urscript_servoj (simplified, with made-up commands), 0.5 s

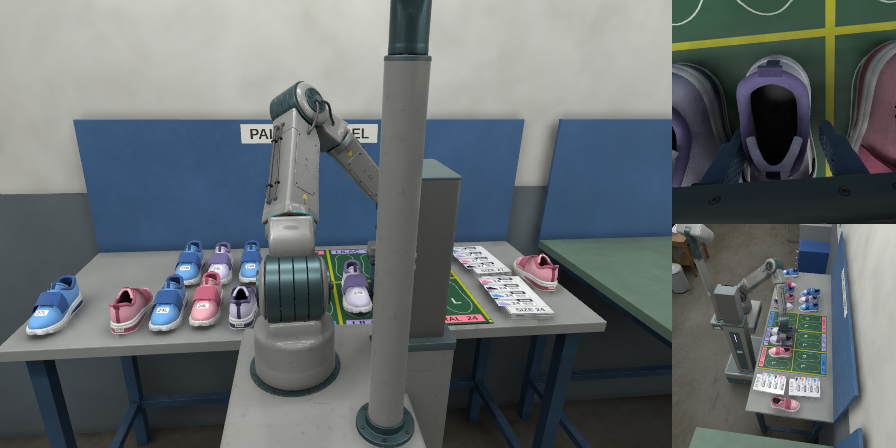R joints 88 41 -47 117 47 43 -75, -187 -368 39, 2 -1 -100, -100 -1 -2, 64. Torso joints 487. Base. Camera 48 647 585, -9 -94 -34, -100 9 1
servoj([1.5300, 0.7218, -0.8135, 2.0454, 0.8251, 0.7444, -1.3117])
rq_move(106)
set_torso([0.487])
set_base([0.000, 0.000, 0.0000])

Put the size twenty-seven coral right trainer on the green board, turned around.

servoj([1.3551, 0.5458, -0.9308, 2.0876, 0.6281, 0.8092, -1.2557])
rq_move(88)
set_base([0.000, 0.000, -0.0001])
